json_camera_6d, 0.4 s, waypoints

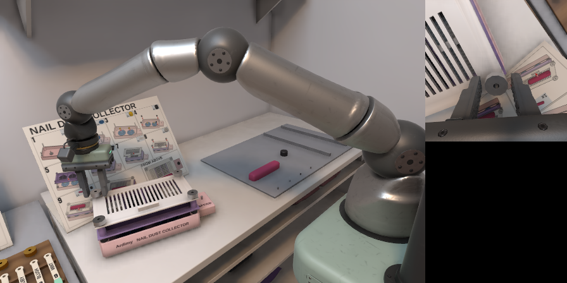R -303 128 722, 4 92 38, -99 8 -7, 35. Base. Camera 492, -5 -92 -39
{"arm": {"position": [-0.303, 0.128, 0.722], "rotation": [0.090, 0.378, -0.921, -0.995, 0.076, -0.066], "gripper": 0.035}, "base": [0.000, 0.000, 0.000]}

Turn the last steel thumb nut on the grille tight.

{"arm": {"position": [-0.303, 0.129, 0.722], "rotation": [0.815, 0.183, -0.549, -0.577, 0.341, -0.743], "gripper": 0.035}, "base": [0.000, 0.000, 0.000]}
